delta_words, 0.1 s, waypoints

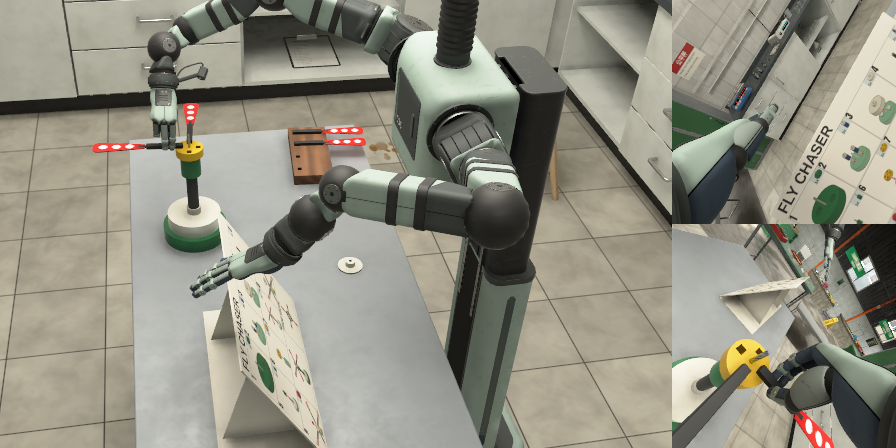R -320 1040 1608, -6 100 -5, 11 -4 -99, 8, tips 12 29 104, 20 50 105, 5 50 105, -8 36 47. L -100 972 1057, 0 100 -1, 100 0 -6, 25, tips 47 -87 62, 23 -120 82, 3 -129 85, -15 -122 82. Base. Camera 1292, 2 61 79, 100 -4 0

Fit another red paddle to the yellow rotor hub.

R right 1 away 4 cw 7 close 8t500512496i500495498m499495497r500499501 L right 0 close 1t501500500i500500500m500500500r500501500 B500500500
